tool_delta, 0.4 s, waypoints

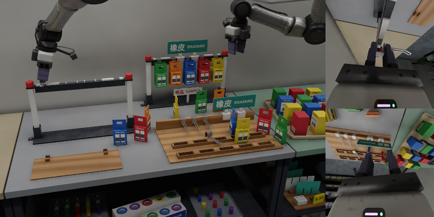R 313 425 1469, -1 100 0, 85 1 53, 36. L -450 467 1264, -25 97 -6, 24 0 -97, 19. Base. Camera 1583, 0 43 90, 100 0 0

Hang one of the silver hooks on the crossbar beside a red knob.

R500500500 L504500511500500500491 B500500500
